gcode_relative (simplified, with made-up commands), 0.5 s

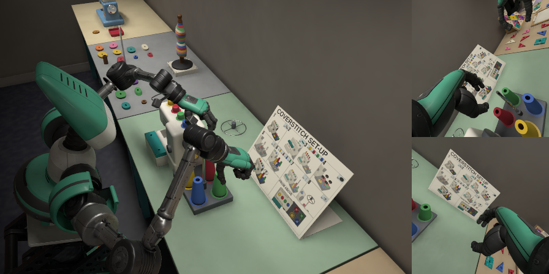R 520 -380 323, 1 0 -100, 100 0 1, 45, tips 15 17 124, 24 77 126, 6 77 125, -10 41 66, -21 40 59. L 545 -107 290, 17 -16 -97, -74 63 -23, 36, tips 15 -21 124, 24 -72 126, 6 -73 126, -10 -40 66, -22 -39 59. Base. Camera 181 -949 1008, 32 71 -63, 91 -41 0

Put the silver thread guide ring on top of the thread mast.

T2 G91 G1 X38.2 Y93.5 Z11.5 A2.0 B2.3 C11.7 S38.5
